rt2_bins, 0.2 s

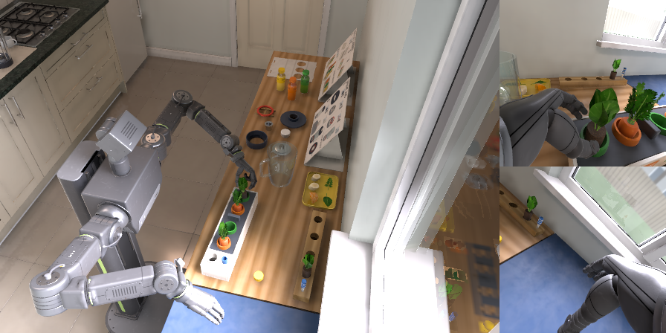R 468 -361 1112, 0 0 -100, 100 0 0, 81, tips 13 -10 103, 18 89 104, 3 90 105, -11 90 102, -24 88 86. L 424 273 972, 0 -73 -68, -100 0 0, 43, tips 12 -12 104, 20 -67 105, 5 -67 105, -8 -33 55, -18 -33 50. Base. Camera 738 -881 2306, -17 68 -71, 97 24 0

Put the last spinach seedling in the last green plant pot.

0 128 128 128 128 128 128 0 128 128 128 128 128 128 128 128 128 128 128 128 128 128 128 132 142 155 128 128 128 109 129 129 128 128 127 128 128 127 128 128 127 129 128 128 128 128 128 128
